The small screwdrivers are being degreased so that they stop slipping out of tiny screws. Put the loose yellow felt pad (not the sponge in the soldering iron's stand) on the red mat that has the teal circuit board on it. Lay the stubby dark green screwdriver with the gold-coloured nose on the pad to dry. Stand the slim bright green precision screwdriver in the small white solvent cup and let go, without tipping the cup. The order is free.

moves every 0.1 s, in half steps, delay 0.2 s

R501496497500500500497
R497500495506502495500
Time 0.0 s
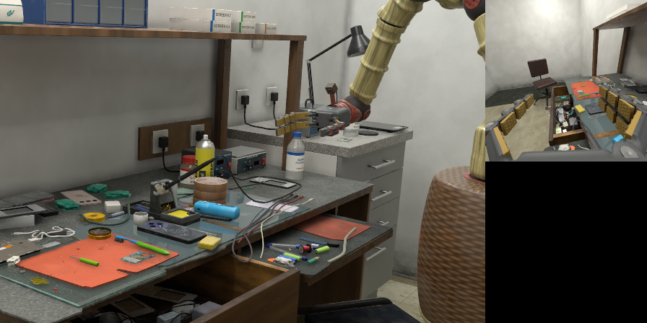C511 R540567680435516426425504566132e613468680

R493506490513506486491
R486514482522510477500
R479520477531516468485
R474524475537520463500
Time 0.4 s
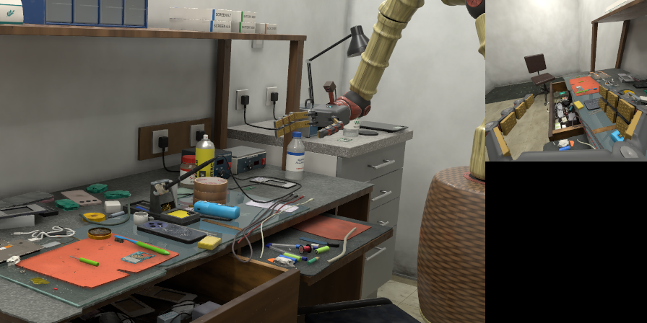C511 R539569678434528430429505570131e614462675

R474524475541522461485
R475524477542526463500
R476524479543528465494
R476526479544530467500
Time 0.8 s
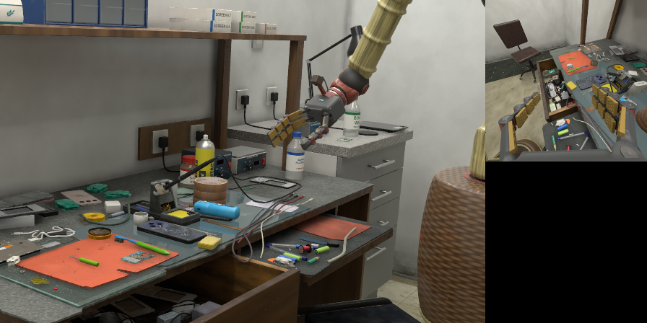C511 R533575673436562455443501582111e615447656

R474524480544532468491
R477524481546534472500
R477522481548534475491
R474524480545534479500
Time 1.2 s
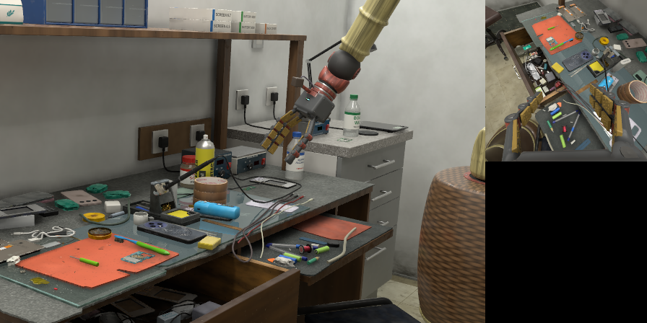C511 R526582668449586498465481592098e614439636

R469526478545536484490
R460536469540542491500
R448548455534548501494
R437556442517548511500
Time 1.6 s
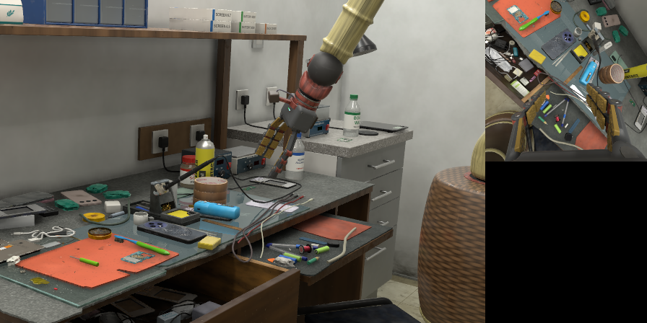C511 R519587663462586534485458590086e601440623

R428564433498544523500
R426566434481540532500
R428568438470534538500
R433572449465530536500
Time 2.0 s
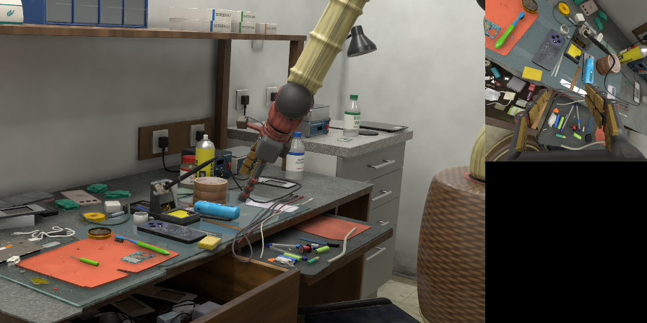C511 R504601650465580548522457588084e583455613

R443582464464526532500
R459576481472518523500
R478560496482510514500
R490532503491504509500
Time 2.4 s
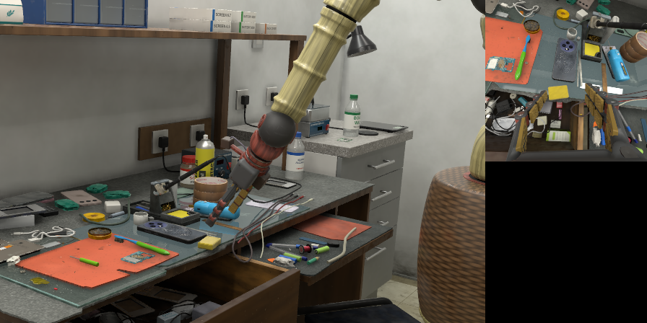C511 R492618641456582538547485587084e578472612

R499512503
R503498501498498501500
hold
hold
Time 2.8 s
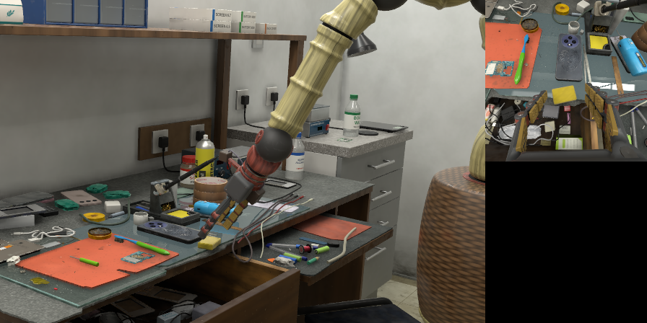C511 R490622642454582535548490587084e578476613

hold
R503498501
hold
R505494502
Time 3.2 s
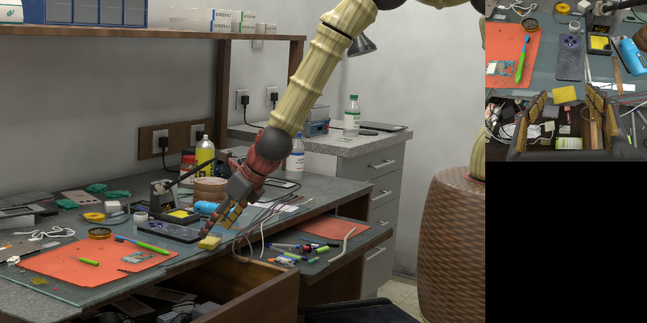C511 R490622642454582535548490587084e578476613

hold
hold
hold
hold
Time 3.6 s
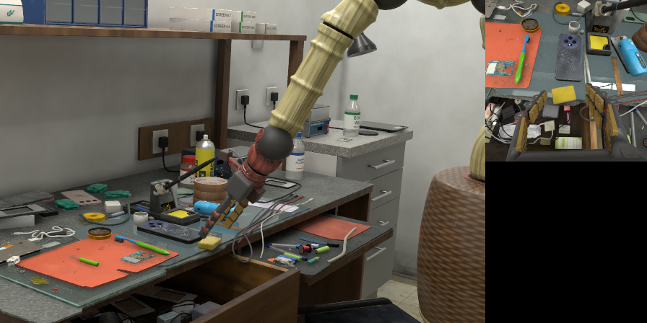C511 R490622642454582535548490587084e578476614

R503498501500500500497
R500500500
R498504501
R498506501501500502496
R498506501501500502496
R500506500
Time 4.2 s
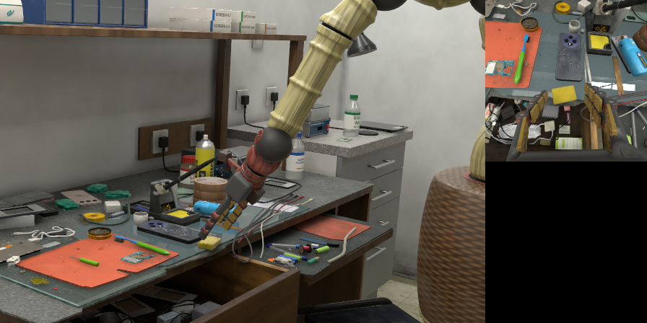C511 R489623642454582535548490587080e577478614

R498504501
R498506501
R497506499
R500506500500500500497
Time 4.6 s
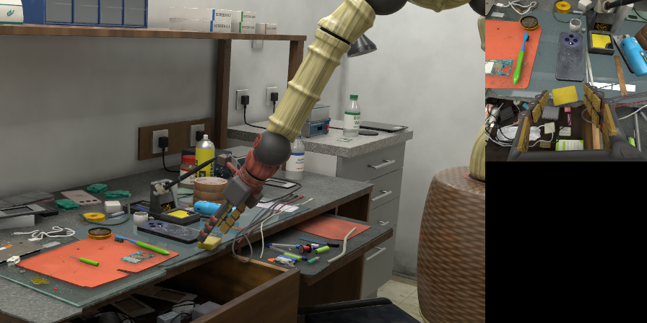C511 R488625642454581535548490587077e576480614

R500506500
R503506501
R503506501
R503506501
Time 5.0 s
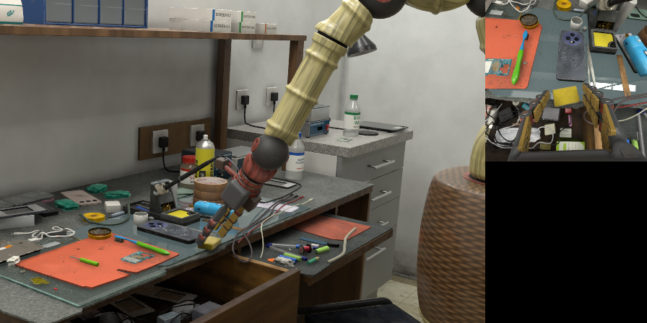C511 R488627642454581535548490587074e575482613

R503508501
R504508500
R503506501
R503496501
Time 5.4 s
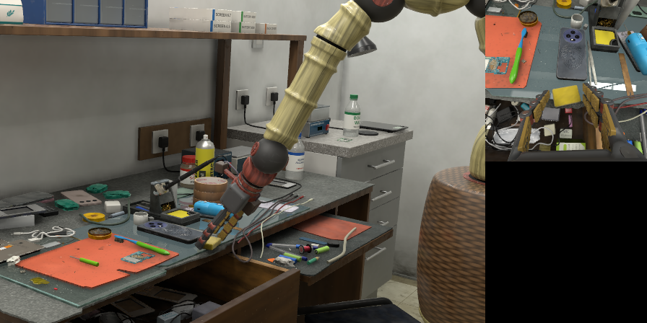C511 R488630642454581535548490587074e575483614

hold
hold
hold
hold
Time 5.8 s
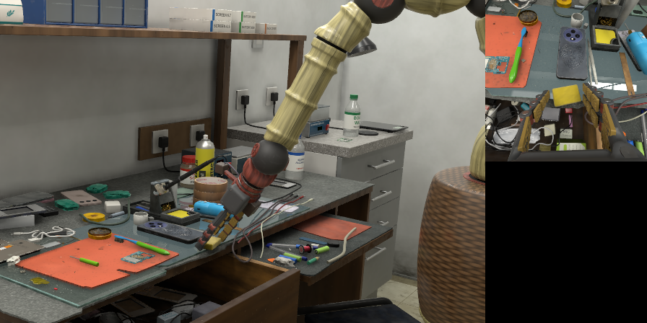C511 R488630642454581535548490587074e575483614

hold
hold
R504496500500502500470
hold
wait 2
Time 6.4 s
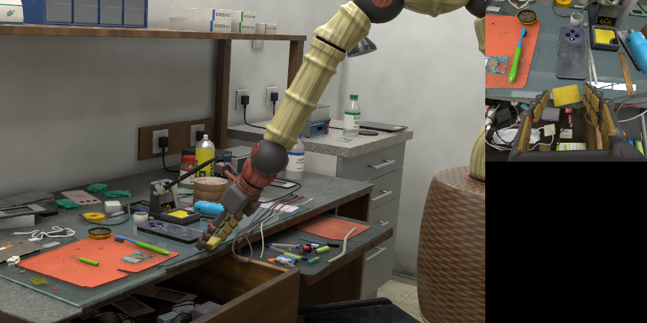C511 R488630642454581536549490587074e574483613

hold
hold
R503496501
hold
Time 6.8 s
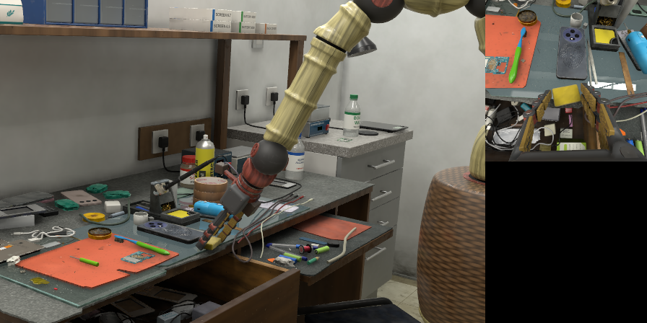C511 R488629642454581535549490587058e575483613

hold
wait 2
R502494499
R502486499
R503466501
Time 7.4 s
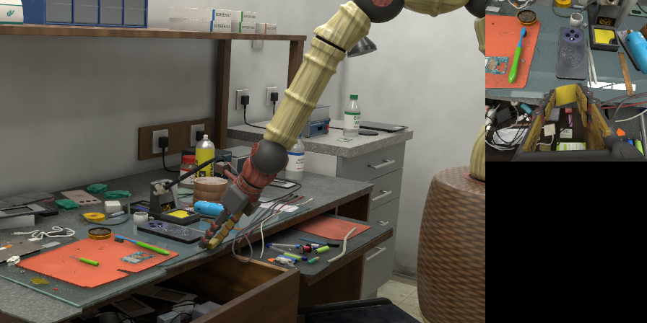C511 R488629642454581536549490587044e574483613

R503448501
R501452502
R503468501
hold
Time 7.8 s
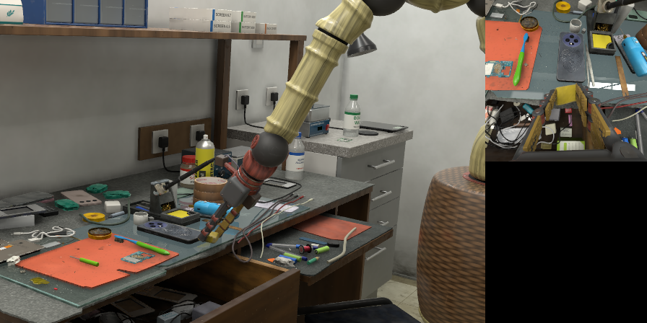C511 R488622642454581536549490587044e577476613

R503494501
hold
hold
hold
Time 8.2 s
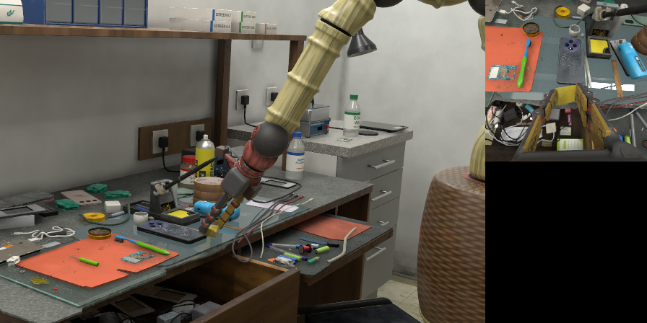C511 R488620642454581536549490587044e577475613

R503496501
hold
R503494501
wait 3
R494480496501498502500
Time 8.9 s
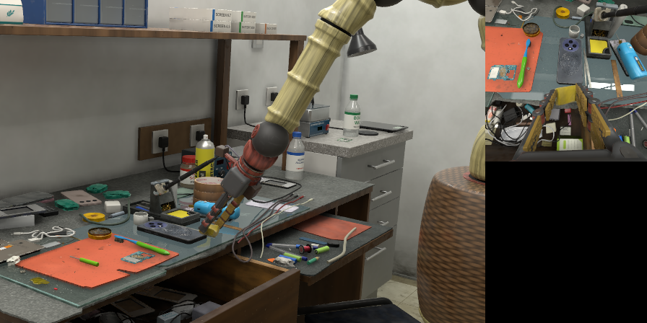C511 R488619642454581536549490587044e577475613

R481464489500496500500
R452466477498492501500
R424480465498488501500
R404490457500486500500
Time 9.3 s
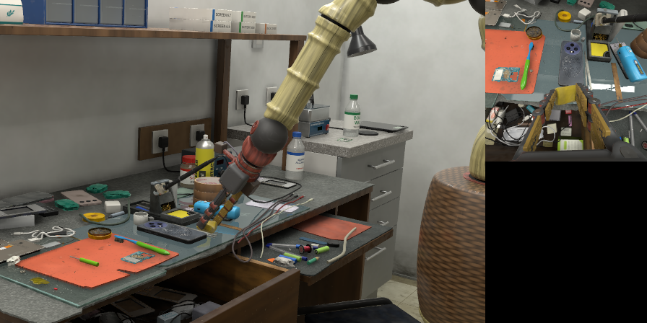C511 R483614639453581534546490588044e575472612

R399494455500486500500
R399496452498486501500
R399496452498486501500
R400498454499486503500
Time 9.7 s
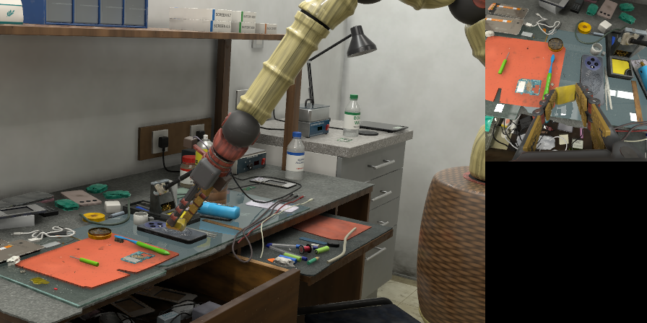C511 R464614631451582530538490592044e563476609

R403508455499486503500
R415524460499486503500
R433540469499488503500
R464542482
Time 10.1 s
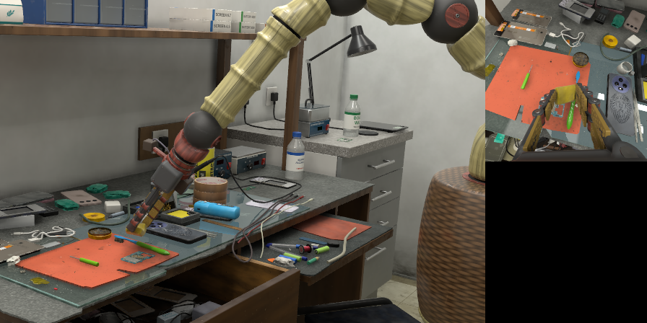C511 R440617620448582523528490596044e551485605

R490532494502496504500
R503514501
hold
R505496502498500501500
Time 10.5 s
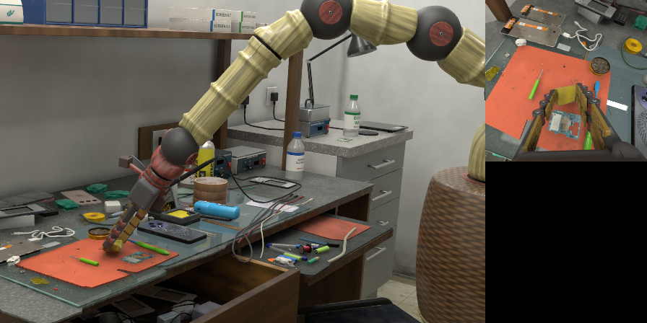C511 R434625617446581522524490596044e547494605

hold
hold
hold
R504496500
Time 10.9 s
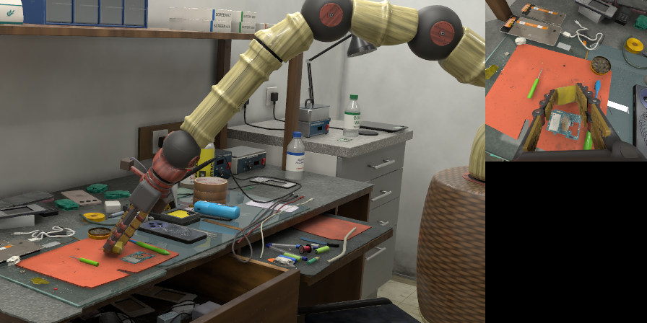C511 R435625618446581522524491597044e547494605

R504498500
R504504500
R504508500
R504508500
R504508500
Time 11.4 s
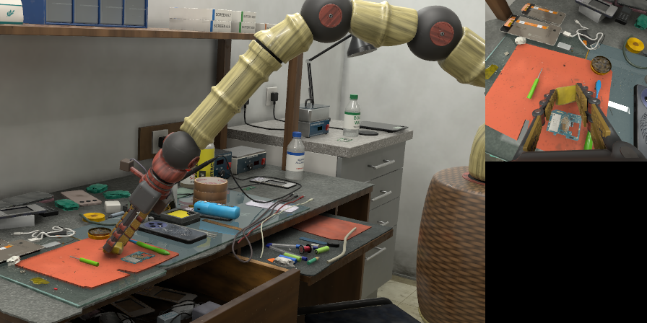C511 R434627618446581522524491597044e547495605

R504508500
R504508500
R504496500
hold
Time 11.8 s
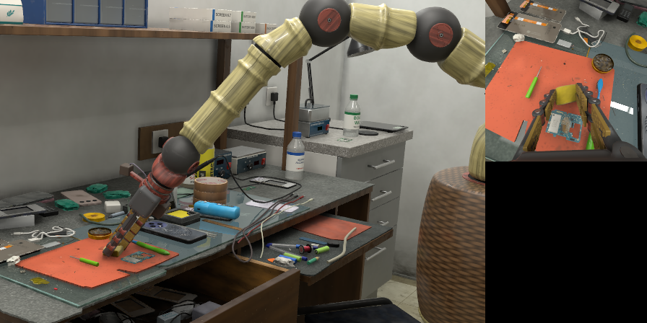C511 R434628618446581522524490596044e547497605

hold
hold
hold
hold
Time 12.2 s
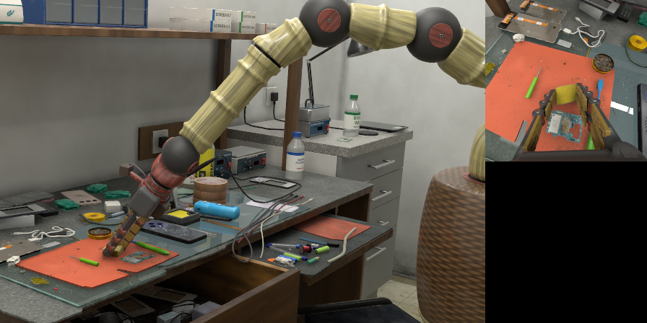C511 R434628617446581522524490597044e547497605

hold
R504494500500500500529
hold
hold
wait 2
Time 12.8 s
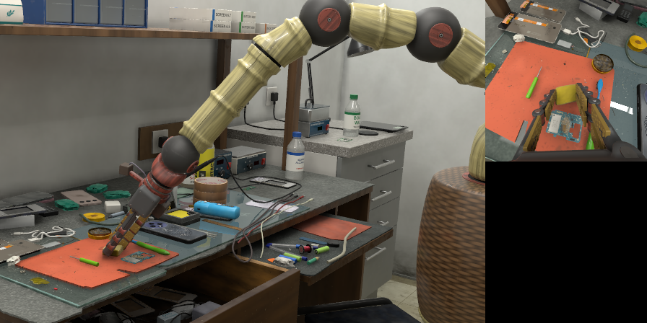C511 R434628617446582522524490597044e547496605

hold
hold
hold
hold
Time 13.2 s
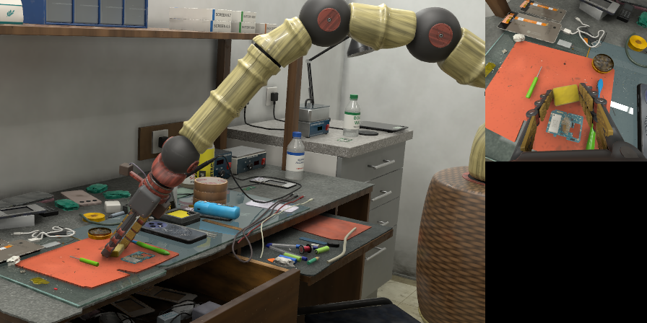C511 R434628617446582522524490597067e547496605

hold
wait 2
R509472500501498502500
R518450500504496500495
R535440507516482496500
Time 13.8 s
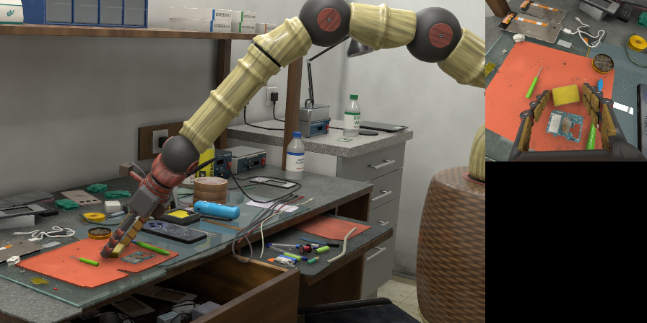C511 R434628617446582522524490597073e547495605

R553450516527466491491
R561466523535458489500
R560482525538456487489
R563492526537456485500
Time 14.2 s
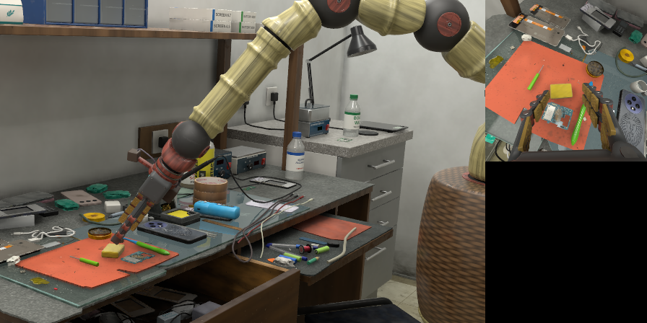C511 R442616620445580524507476597067e554483605

R560488525537456485494
R562488525539456484500
R562488525539458484495
R561490527538458483500
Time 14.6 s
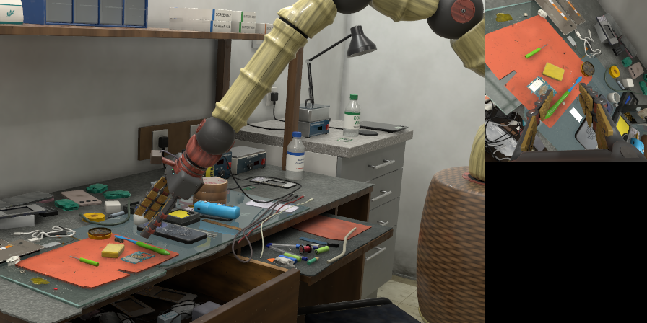C511 R456614625444578529468448579055e559477606

R561490527537458481495
R560492525537458479500
R559494524537458479496
R560494525537458479500
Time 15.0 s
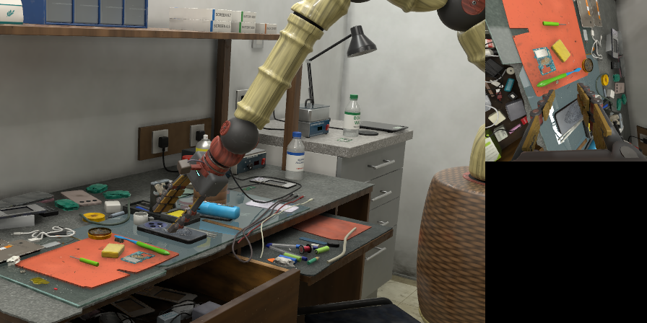C511 R469613631445576533439436547046e564471608

R560494525536458477500
R560494525535458476500
R560496525535458476495
R560496525535458476500
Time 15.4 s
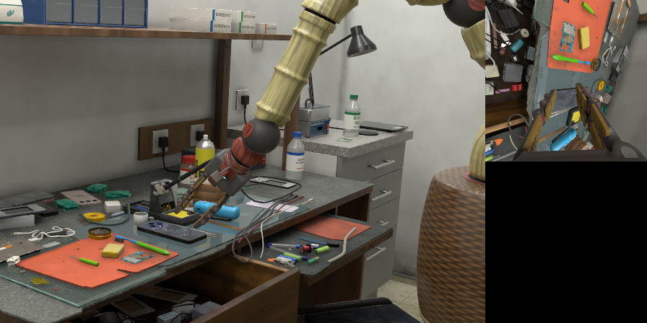C511 R479612635446576536422439511044e567466610

R562498525534458474496
R560496525534458474500
R560498525534458474500
R560498525534458474500
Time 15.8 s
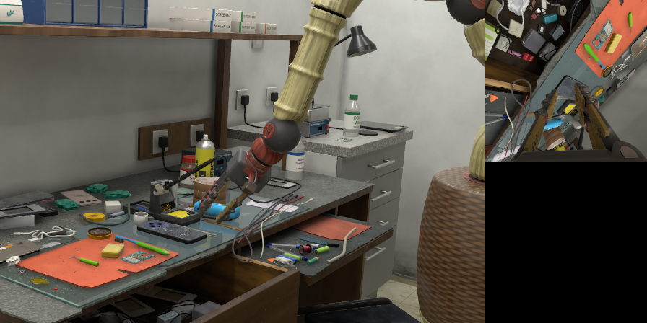C511 R492612641448576538415457470036e570463613

R559496524533458472495
R559496524533458472500
R560496525533458472496
R562500525532458470500
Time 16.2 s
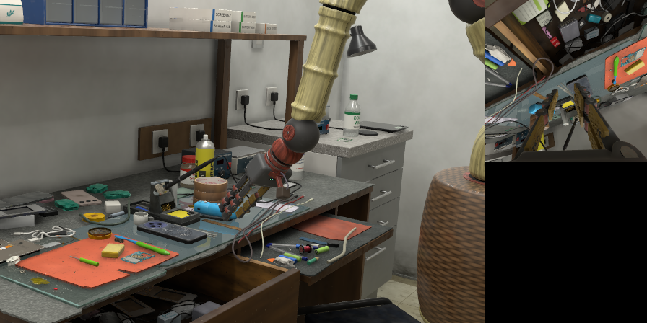C511 R504612646450576541424485436031e573459615

R560500525529458469500
R562502525527458468500
R562504525524456468497
R562506525520454465500
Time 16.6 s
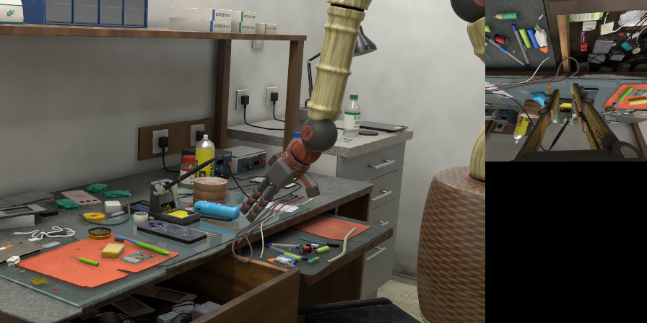C511 R517613652454577543449517416029e575457619

R562510525516454465500
R562512525511454465500
R564516524509454464500
R562518525504452464500
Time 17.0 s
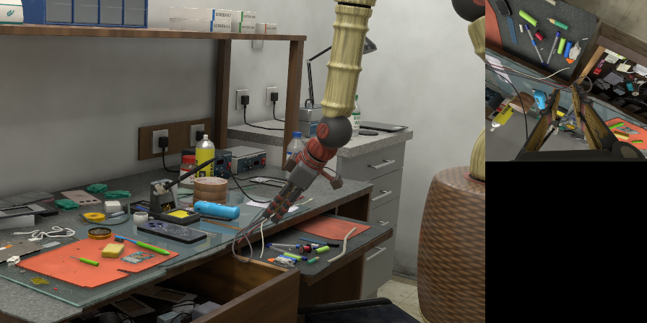C511 R530615657460583539487538408026e578455626

R563520522500452464500
R563520522496452466500
R561522523494450467500
R561524523493450468500
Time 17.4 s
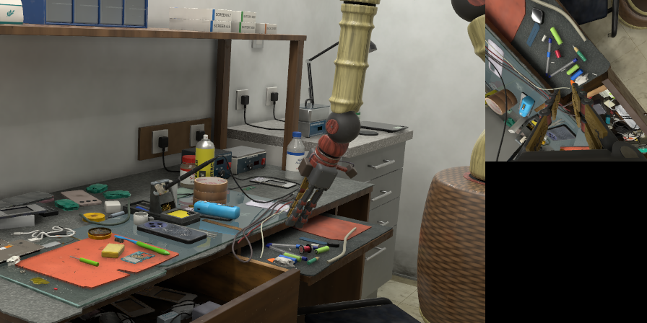C511 R543620662470591529531537412026e581454637

R558528522490450471500
R549542518490450476500
R540556513489454479500
R522556509492468484500
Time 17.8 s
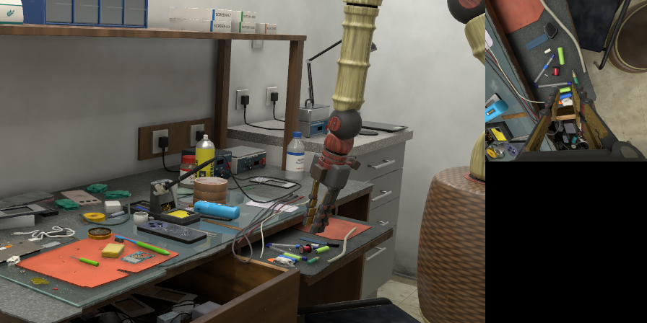C511 R556628667485598512572519433026e583457649

R509544504495482491500
R502524499
R504506498500498500500
hold
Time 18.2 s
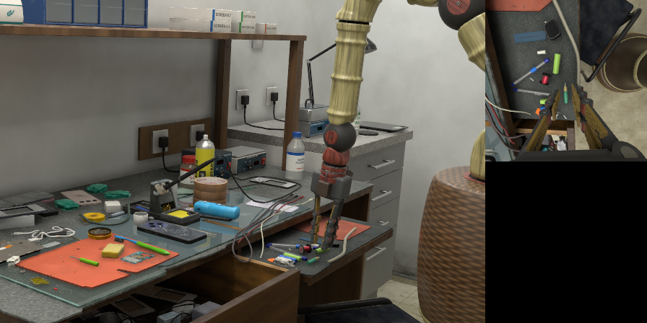C511 R559638669492599506583510446026e579466655

hold
R501498502498500501497
R498500501498502501500
R497504499499502503496
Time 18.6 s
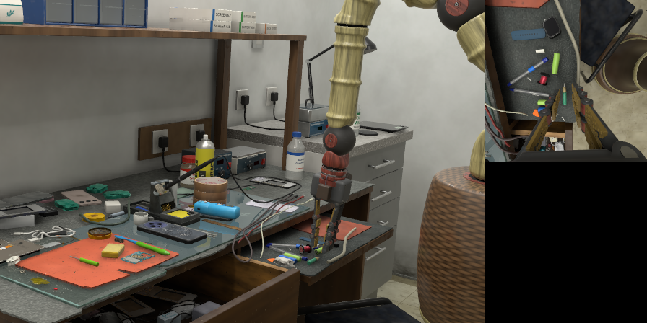C511 R559638668492599506583510446026e579466655

R496506497499502503500
R496506497
R497506499498502501500
R497506499
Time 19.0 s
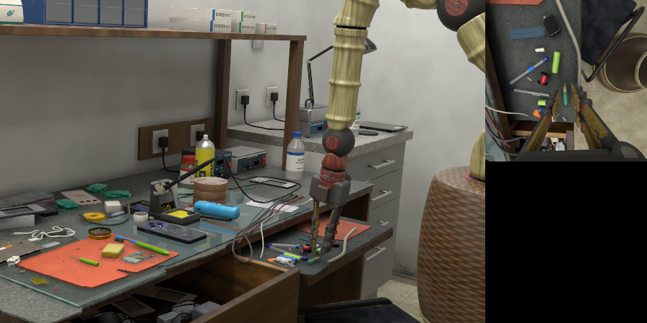C511 R558639668491599505583511445022e578467656

R499508498500502500500
R499508498501502502500
R500506500501502502497
R501506502
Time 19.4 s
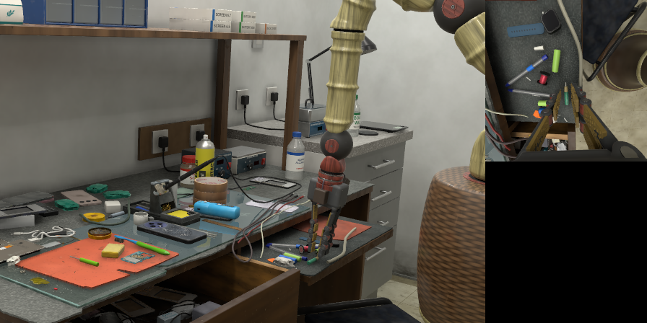C511 R557642668491599505582511443022e576469656

R501508502
R502508499
R502508499
R504508498
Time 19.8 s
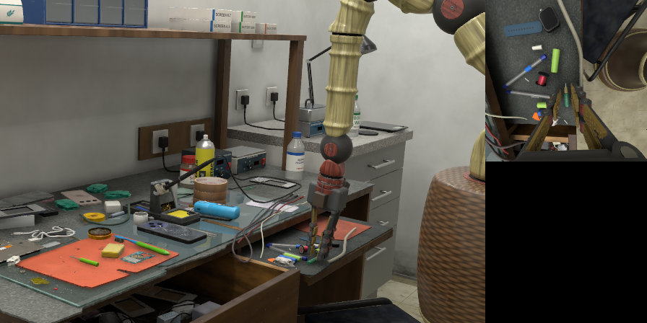C511 R557644668490599505581511443021e575472657

R504508500
R503508501
R503498501
hold
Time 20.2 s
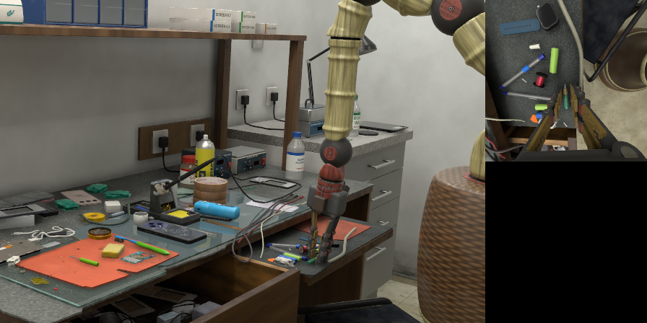C511 R557646668491599505581511443019e574473657

hold
hold
hold
hold
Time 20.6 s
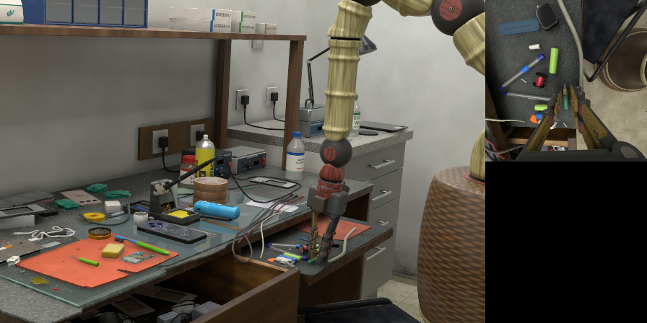C511 R557646668491599505581511443019e575473657

hold
hold
R501500502498500501488
hold
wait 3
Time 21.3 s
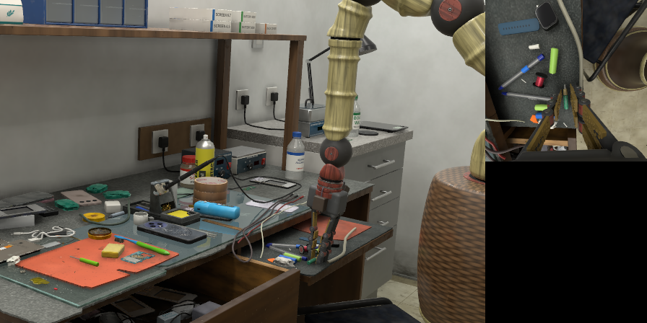C511 R557646668491599505581510443019e575473658

hold
hold
hold
hold
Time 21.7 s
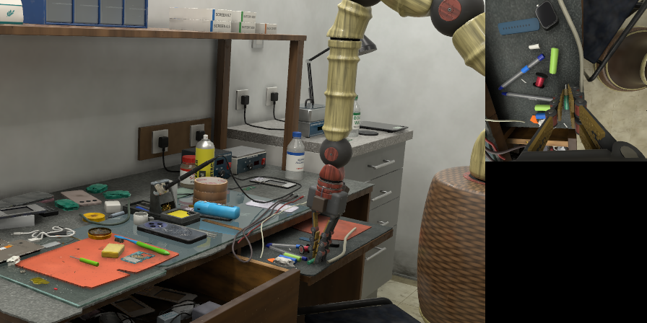C511 R557646668490599505581511443009e574473658

R502498499500500500497
R502496499
R502492499
R503482501
R503464501
R504450500
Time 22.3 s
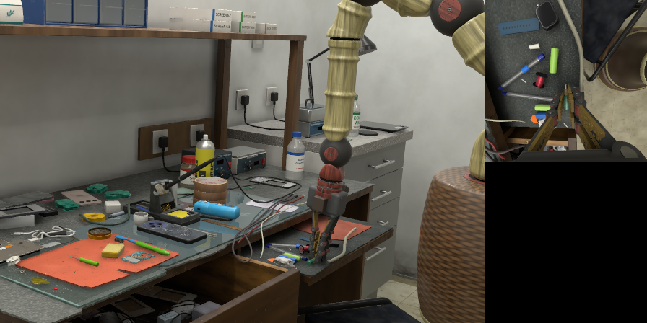C511 R557645668490599505581510443009e575472658

R504456498
R502470499
R502486499
hold
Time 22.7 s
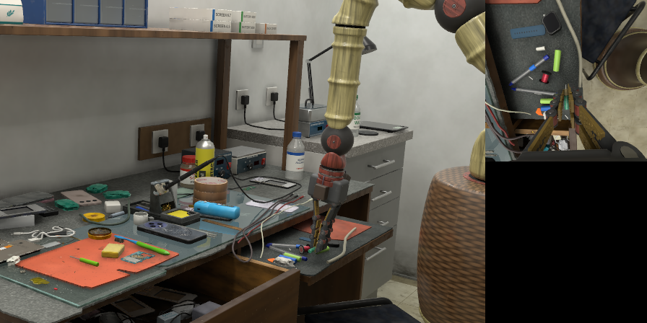C511 R557637668490599505581511443009e578464655

hold
hold
hold
hold
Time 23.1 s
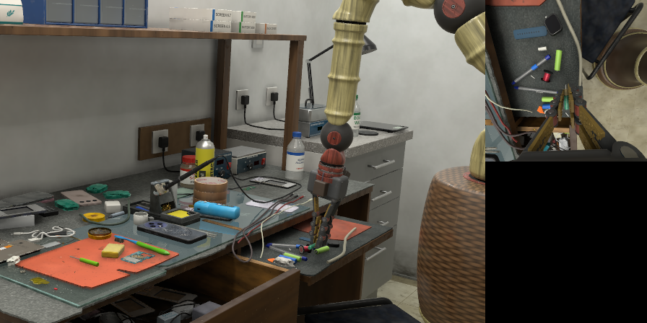C511 R557636668490599505581510443009e578464655

R504498498
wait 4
Re507508492
Re512508489
Re514510488
R502498499e514510488
